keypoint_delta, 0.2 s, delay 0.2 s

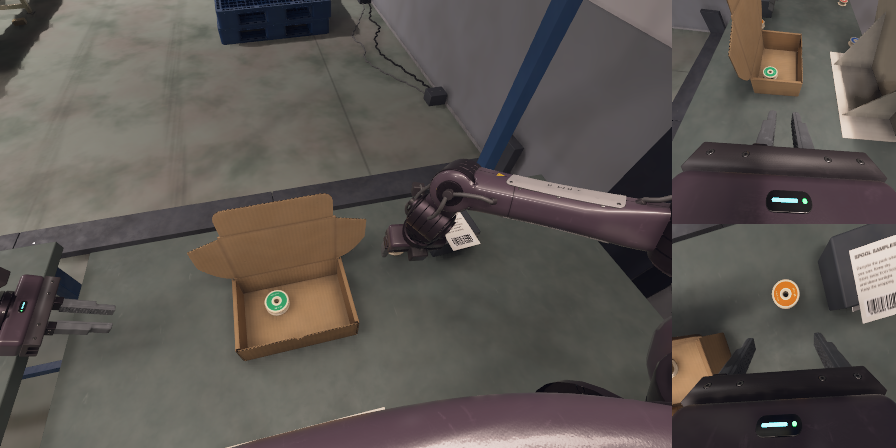R 160 648 408, -2 96 28, 100 0 7, 85. L -394 545 207, 75 64 18, 23 0 -97, 21. Base. Head -13 53. Camera 764, 0 80 60, 100 0 0

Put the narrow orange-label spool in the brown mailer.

R502532563502501502503501496 L499501501500499501500499501 B500500500
